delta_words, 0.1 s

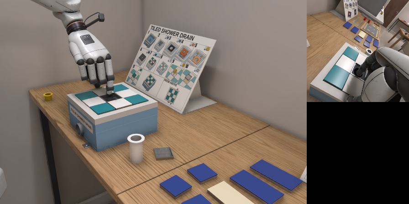R -170 360 929, 9 99 5, 58 -1 -81, 42, tips 21 23 176, 21 111 178, 9 62 106, -14 57 94, -30 56 85. Base. Camera 492, 0 41 91, 100 -1 0

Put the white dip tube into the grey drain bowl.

R up 11 open 1t499500500i500500500m500500500r500500500l499500500
